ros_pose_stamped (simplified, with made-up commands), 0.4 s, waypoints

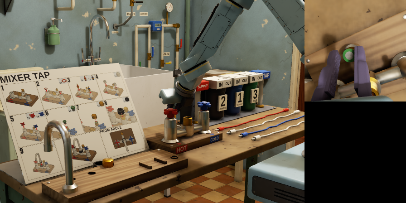R 608 -9 81, 55 -16 -82, -28 -96 0, 22. Base. Camera -324 1041 399, 69 -69 -20, -71 -71 0
pose: {position: {x: 0.6075, y: -0.0089, z: 0.0807}, orientation: {x: 0.945, y: -0.133, z: 0.297, w: 0.042}}
gripper: {position: 0.0217}
base: {forward: 0.0000, left: 0.0000, turn_left: 0.000}

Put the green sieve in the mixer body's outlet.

pose: {position: {x: 0.6068, y: -0.0096, z: 0.0897}, orientation: {x: 0.945, y: -0.133, z: 0.297, w: 0.042}}
gripper: {position: 0.0422}
base: {forward: 0.0000, left: -0.0001, turn_left: 0.000}
